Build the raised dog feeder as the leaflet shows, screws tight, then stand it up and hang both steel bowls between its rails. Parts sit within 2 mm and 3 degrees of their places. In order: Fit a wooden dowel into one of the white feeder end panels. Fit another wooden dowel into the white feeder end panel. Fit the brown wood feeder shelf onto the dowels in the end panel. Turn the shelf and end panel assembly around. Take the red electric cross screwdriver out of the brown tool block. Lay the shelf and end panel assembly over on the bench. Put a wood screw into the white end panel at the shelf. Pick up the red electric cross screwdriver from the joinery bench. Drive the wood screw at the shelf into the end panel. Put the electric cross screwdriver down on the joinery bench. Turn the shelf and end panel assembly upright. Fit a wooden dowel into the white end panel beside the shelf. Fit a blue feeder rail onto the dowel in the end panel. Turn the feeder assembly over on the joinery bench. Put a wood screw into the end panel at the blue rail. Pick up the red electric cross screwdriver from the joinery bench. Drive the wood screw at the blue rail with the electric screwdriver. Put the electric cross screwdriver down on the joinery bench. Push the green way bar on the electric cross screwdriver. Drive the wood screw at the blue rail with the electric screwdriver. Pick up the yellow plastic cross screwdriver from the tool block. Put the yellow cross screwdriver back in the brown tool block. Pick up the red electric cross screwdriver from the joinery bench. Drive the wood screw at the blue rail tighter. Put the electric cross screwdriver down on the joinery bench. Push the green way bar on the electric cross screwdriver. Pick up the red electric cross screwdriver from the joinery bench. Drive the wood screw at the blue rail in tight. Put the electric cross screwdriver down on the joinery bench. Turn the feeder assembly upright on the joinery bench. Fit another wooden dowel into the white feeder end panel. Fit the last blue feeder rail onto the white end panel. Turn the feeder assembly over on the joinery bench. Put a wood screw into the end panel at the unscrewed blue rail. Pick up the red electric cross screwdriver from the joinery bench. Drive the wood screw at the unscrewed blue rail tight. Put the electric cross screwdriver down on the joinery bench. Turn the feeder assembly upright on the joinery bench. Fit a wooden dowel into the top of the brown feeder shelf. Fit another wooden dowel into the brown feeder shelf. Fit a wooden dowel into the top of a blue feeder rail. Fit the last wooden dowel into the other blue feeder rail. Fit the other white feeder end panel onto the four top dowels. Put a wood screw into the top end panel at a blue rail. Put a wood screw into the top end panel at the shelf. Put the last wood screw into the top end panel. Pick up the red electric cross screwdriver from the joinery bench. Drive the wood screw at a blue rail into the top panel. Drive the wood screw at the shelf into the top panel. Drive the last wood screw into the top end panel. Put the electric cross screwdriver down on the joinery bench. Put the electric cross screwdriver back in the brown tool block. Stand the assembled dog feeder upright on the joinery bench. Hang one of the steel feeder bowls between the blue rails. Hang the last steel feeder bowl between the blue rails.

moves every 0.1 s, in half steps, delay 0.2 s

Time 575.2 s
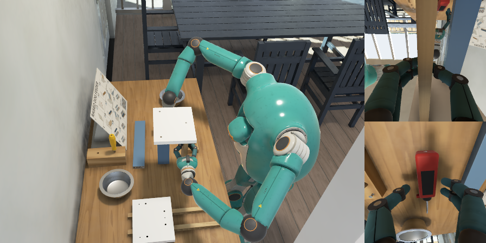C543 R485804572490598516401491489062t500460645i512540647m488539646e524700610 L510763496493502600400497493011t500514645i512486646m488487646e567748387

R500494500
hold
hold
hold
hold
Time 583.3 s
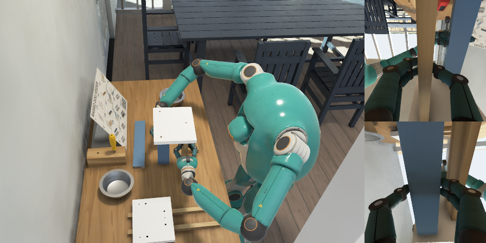C543 R485774517508499400600500508054t500464645i512535646m488535646e530736615 L510763496493502600400497493011t500514645i512486646m488487646e568748387

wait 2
R500492500 L500490500
R500484500 L500480500500500500500
R500474500501500494500 L497466500501500494500
R502472499501500484500 L494456499501500484500
R503478500502500469500 L489454498502500469500
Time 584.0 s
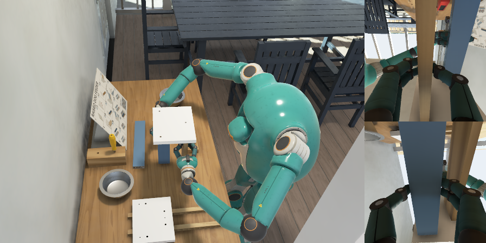C543 R484773517509499400600500509053t500465645i512535646m488535646e530735616 L510762496493502600400497493011t500514645i512486646m488487646e567747387

R504486499504498455500 L482450499505498456500
R504486499505498449500e490474497 L475448496505498449500
R504486499505500446500e492472499 L472450496505500446500
R507492500505500446500e496480501 L472460496505500446500
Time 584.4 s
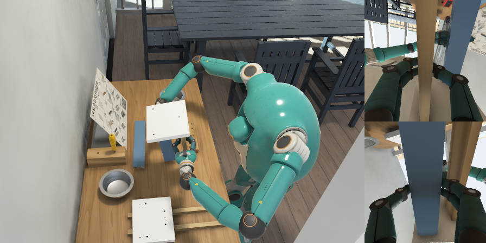C543 R485768517509499400597478509053t500465645i512535646m488535646e529731617 L508752496492502600402519492011t500515645i512486646m488487646e564739386

R513502501505500446500e497488500 L472472496505500446500
R513508501504500445500e496490498 L470484497507500445500
R513510501504500445500 L469488498506500444500
R513512501505500446500 L468496496504500445500
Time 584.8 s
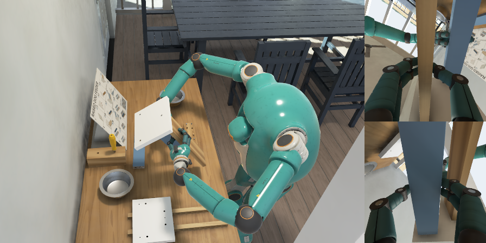C543 R487767517509499400580441508053t500465645i512535646m488535646e528726617 L501744494492501600418557493011t500515645i512486646m488487646e559731386

R516508501507498445500 L468496496505500446500
R518506501507498445500 L470500497507500445500i500530483m500528485
R521506502505500446500 L475506496507500445500
R520504500507500445500 L472508496505498446500
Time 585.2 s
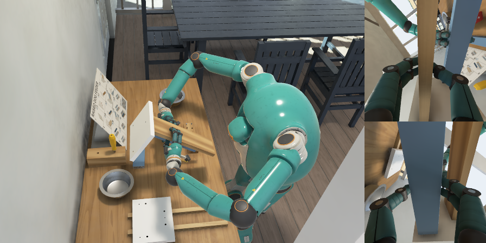C543 R490769517510499401549413506053t500465645i512535646m488535646e527724616 L494743494492500600449586496011t500515645i512486646m488487646e555726389

R518502501507500445500e496482498 L472510496505500446500
R518498501507500445500e496478498 L473512497507500445500
R521498502506500444500e500480500 L478516497507500445500
R521496502507500445500 L482518499507500445500
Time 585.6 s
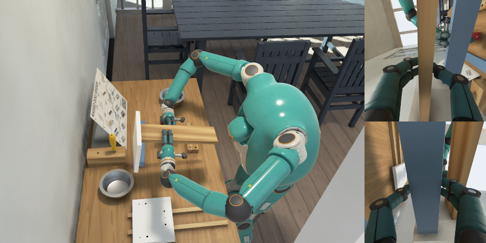C543 R494770517510499401510400502053t500465645i512535646m488535646e527722617 L487746493490499600488599499011t500515645i512487646m488487646e551725392

R521492502507498445500 L483520497507500445500
R518492501506498444500 L483526497507500445500
R516490501507498442500 L486526498507500445500
R517486500509498444500 L492524499507498445500
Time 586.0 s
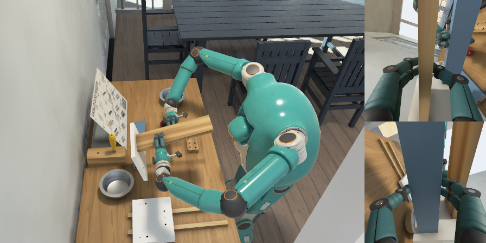C543 R498769517511500401469405497053t500465645i512535646m488535646e527718617 L483751492489499599529596504011t500515645i512487646m488487646e547724396

R518484501507500445500 L497524500507498445500
R516484501507500445500e498474497 L500528500507500445500
R512488499509498444500e494474492 L500534500509500444500
R509492498507498442500e493480490 L502542499509500444500
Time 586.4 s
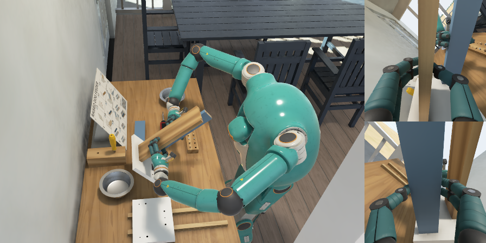C543 R502766518511500401433426493053t500465645i512535646m488535646e528713618 L480757491488499599565575509011t500515645i512487646m488487646e545725399

R509498498506500444500e493486490 L507546500507500445500
R509504498507500442500 L514552502507500445500
R507510500507498445500 L517556503508500447500e496522515
R504520499506498454500 L514558502508500454500e495524516
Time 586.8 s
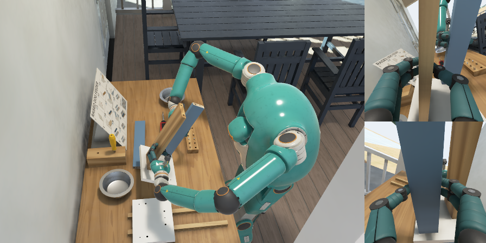C543 R504765518512500401409460489053t500465645i512535646m488535646e527709616 L480766491487499599590542513011t500515645i512487646m488487646e544728401

R502528499504498462500 L511556502506498464500e497528517
R502532499504500475500 L508548501503500478500e499528513
R499526498502500489500 L503528500503500490500
R502528499 L504524502
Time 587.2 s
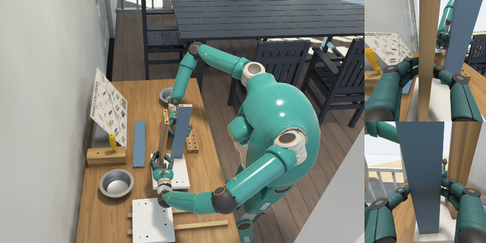C543 R505770518513500401401496487053t500465645i512535646m488535646e524710612 L484781491486499599599506514011t500515645i512486646m488487646e543735405

R502520499 L502518503
R502512499502500499500 L500508503
R502508499 L501504502
R500504500 L501500502
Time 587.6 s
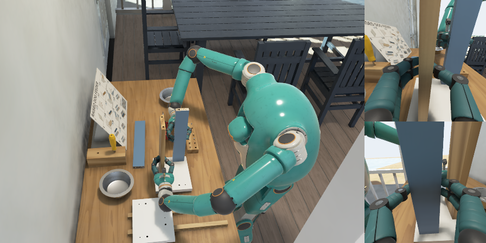C543 R505774518513500401401498487053t500465645i512535646m488535646e523714611 L484786491486499599599503514011t500515645i512486646m488487646e543738407

hold
hold
hold
Rt500521495i500482497m500482497 L501498502t500480491i500516493m500515494
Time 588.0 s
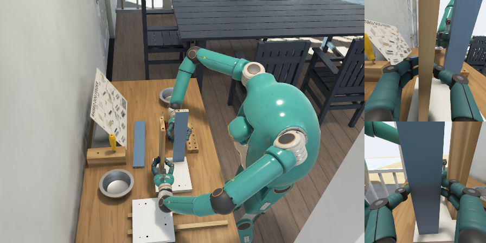C543 R505775517513500401401499487053t500465645i512535646m488535646e523714611 L484787491486499599599503514011t500515645i512486646m488487646e543739408

Rt500501500i500499500m500499500 Lt500501500i500501500m500501500
Rt500499500i500501500m500501500 Lt500502500i500499500m500499500
Rt500498500i500503500m500503500 Lt500503500i500498500m500498500
Rt500497500i500503500m500503500 Lt500502500i500497500m500496500
Rt500493500i500507500m500508500 Lt500507500i500492500m500491500
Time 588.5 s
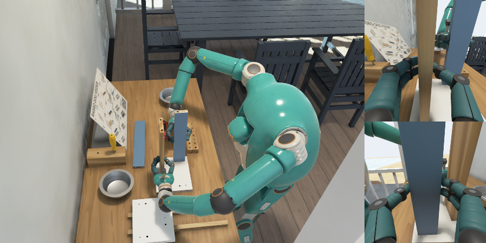C543 R505776518513501401401499487058t500462645i512537647m488537647e523714611 L484787491486498599599504514017t500518645i512484647m488485647e543739408

Rt500489500i500510500m500510500 Lt500511500i500489500m500489500
Rt500491500m500508500 L499502498499500498500t500509500
Rt500495500i500505500 L499500498
hold
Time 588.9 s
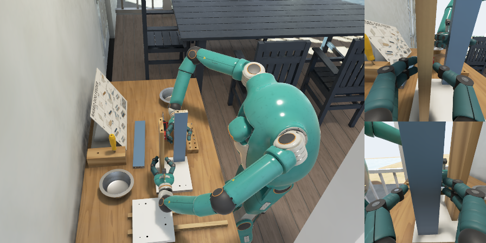C543 R505776518513501401401500487074t500454645i512545647m488545647e523714611 L484787491486498599599503514033t500526646i512476647m488476647e543739408

Lm500499500
R500500500
hold
R500500503
R498498514 L502498489
R496498532 L504500475
R496498538e516502525 L506500458
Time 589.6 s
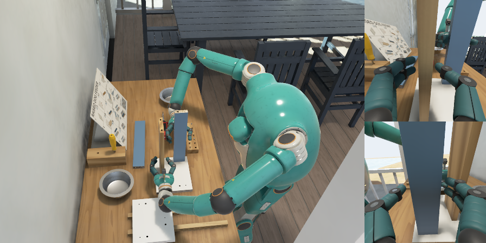C543 R505776518513500401401499487079t500451645i512548647m488548647e523714611 L484787491486499599599503514039t500529646i512472647m488473647e542739408

R496500535e518506524 L509500441
R496500525e512504516 L509500441
L505500456
R501502502 L504504475500500500500
